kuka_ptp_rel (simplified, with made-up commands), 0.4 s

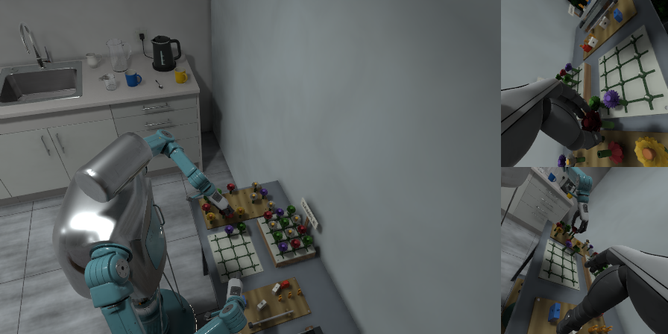R joints 28 49 -29 105 94 -66 -53, 412 -186 193, 5 25 -97, 19 95 26, 96, tips 15 -12 123, 21 106 124, 4 106 125. L joints 24 63 -51 130 23 -59 22, 391 247 139, 20 25 -95, -78 63 0, 37, tips 15 -19 124, 21 -71 126, 4 -71 125. Torso joints 427. Base. Camera 343 -749 1424, 11 70 -70, 99 -9 6

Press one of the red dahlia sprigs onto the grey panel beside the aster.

L: PTP_REL {A1 -4.01, A2 -10.58, A3 -5.30, A4 0.40, A5 -12.27, A6 -5.84, A7 1.79}
L: GRIP(32.8)
